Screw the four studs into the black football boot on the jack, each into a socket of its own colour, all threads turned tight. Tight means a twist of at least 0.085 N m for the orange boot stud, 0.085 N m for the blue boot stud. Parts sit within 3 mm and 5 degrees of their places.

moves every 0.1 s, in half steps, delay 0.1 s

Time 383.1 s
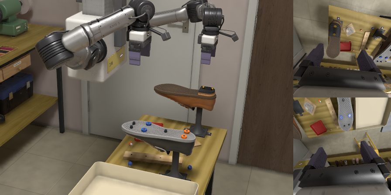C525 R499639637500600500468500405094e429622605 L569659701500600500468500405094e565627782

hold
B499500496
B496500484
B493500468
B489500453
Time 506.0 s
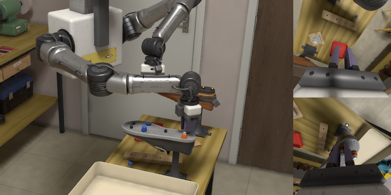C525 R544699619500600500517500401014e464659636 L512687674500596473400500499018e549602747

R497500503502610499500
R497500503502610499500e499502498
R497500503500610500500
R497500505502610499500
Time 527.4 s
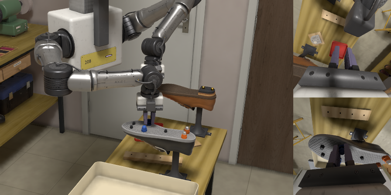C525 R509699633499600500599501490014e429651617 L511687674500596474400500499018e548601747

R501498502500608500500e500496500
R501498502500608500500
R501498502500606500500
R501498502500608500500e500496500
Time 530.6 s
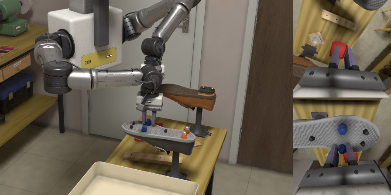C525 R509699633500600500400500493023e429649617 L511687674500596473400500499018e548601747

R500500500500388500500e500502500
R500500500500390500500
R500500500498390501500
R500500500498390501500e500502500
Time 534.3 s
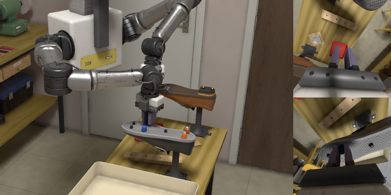C525 R509699633500600500570500429014e429651617 L511687674500596473400500499018e548602748

R501500502500610500500
R501500502500610500500
R501500502500612500500
R501500502500610500500e500498500
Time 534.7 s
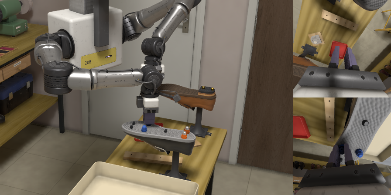C525 R509699633500600500494500400014e429651617 L511687674500596473400500499018e548602747

R501500502499610498500
R501500502499612498500e500496500
R501500502502612499500
R501498502502610499500e500496500
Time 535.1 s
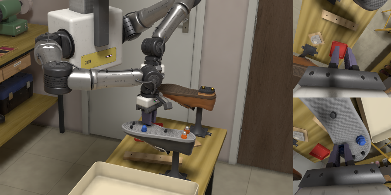C525 R509699633500600499422500438014e429650617 L511687674500596473400500499018e548601747

R501498502500610500500
R501498502500610500500e502492501
R501498502500610500500
R501498502500610500500
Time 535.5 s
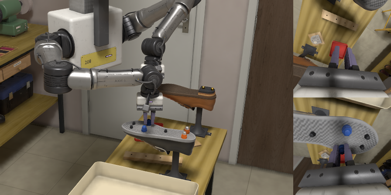C525 R509699633500600500401500515014e429649617 L511687674500596473400500499018e548602747

R501498502500608500500
R501498502500590500500e500496500
R501498502500568500510
R502498501500536500509
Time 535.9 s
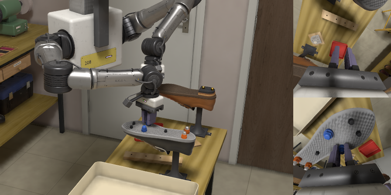C525 R509699633499600500436500577014e429649617 L511687674500596473400500499018e548601747

R502498501500512500500
hold
hold
R500500500
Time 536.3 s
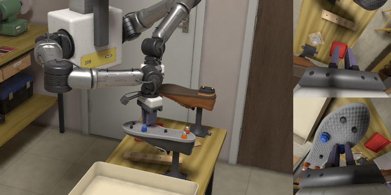C525 R509699633500600500445500584023e429649617 L511687674500596473400500499018e548602747

R498502501500492500500
R498502501500454500500
R500500500500412500500e500500500
R500500500500392500500
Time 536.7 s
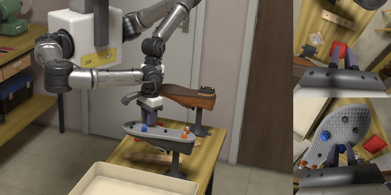C525 R509699633500600500427500568023e429649617 L511687674500596473400500499018e548602747

R500500500500390500500e500500500
R500500500500390500500
R500498500500388500500
R500500500500388500500e500500500
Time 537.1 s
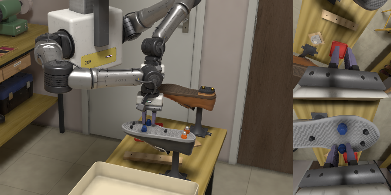C525 R509699633500600500400500492023e429650617 L511687674500596473400500499018e548602747

R500500500500390500500
R500500500500390500500
R500500500500390500500e500500500
R500500500500390500500
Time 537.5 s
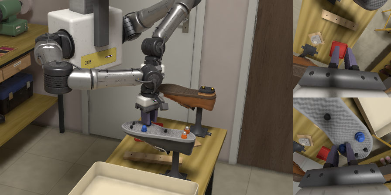C525 R509699633500600500431500427023e429650617 L511687674500596473400500499018e548602747

R500500500500388500500
R500502500500390500500
R500500500500390500500e500500500
R500500500500390500500
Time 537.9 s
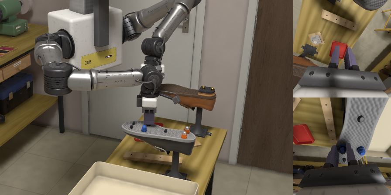C525 R509699633500600500518500402023e428651617 L511687674500596473400500499018e548601747

R500500500500388500500
R500500500500388500500e500502500
R500500500500390500500
R500500500500390500500e500498500
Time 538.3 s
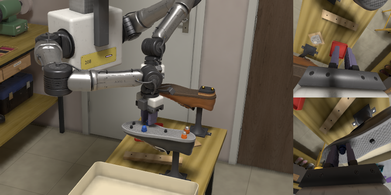C525 R509699633500600500585500447023e429651617 L511687674500596473400500499018e548601747

R500500500500390500500
R500500500500388500500
R500500500500390500500e502498501
R500498500500390500500
